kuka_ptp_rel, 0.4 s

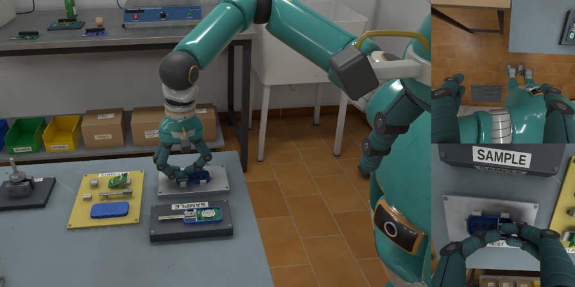R joints 139 82 -108 114 106 -73 46, 485 -243 21, 3 1 -100, 99 16 3, 3, tips 0 -12 130, 12 5 130, -12 11 131. L joints 164 86 -76 114 -37 115 -13, 301 219 310, 0 0 -100, 0 -100 0, 126, tips 0 75 145, 12 -74 147, -12 -74 147. Torso joints 355. Base. Camera 467 421 507, -7 -85 -53, -100 9 -2

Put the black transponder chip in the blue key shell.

R: PTP_REL {A1 -0.05, A2 0.06, A3 -0.02, A4 0.00, A5 -0.04, A6 0.02, A7 -0.06}
R: GRIP(0.0)
